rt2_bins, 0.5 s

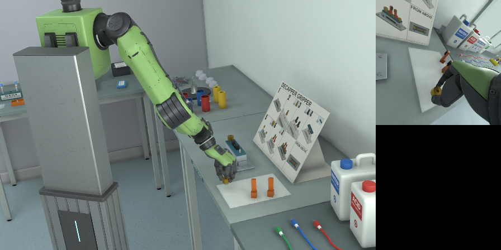R 150 -462 46, -1 2 -100, -18 -98 -2, 11, tips 15 27 124, 15 63 125, 7 44 64, -10 42 57. Base. Camera -1420 -999 979, 85 36 -39, 35 -93 -10

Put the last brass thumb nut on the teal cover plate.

0 169 127 145 124 128 142 255 128 128 128 128 128 128 128 129 127 128 128 128 128 128 128
